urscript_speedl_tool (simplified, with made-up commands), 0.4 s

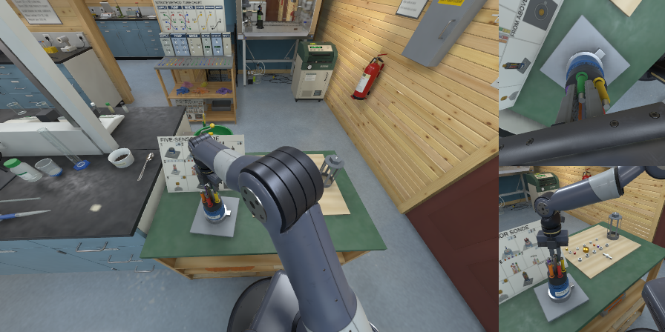R -142 565 382, 0 100 0, 80 0 -61, 13. Base. Head 33 49. Camera 774, 0 75 66, 100 0 0

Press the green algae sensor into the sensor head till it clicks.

speedl(in_tool([-0.001, 0.000, 0.022, 0.00, 0.00, 0.00]), a=5)
rq_move(255)
set_base([0.000, 0.000, 0.000])
set_head([0.00, 0.00])
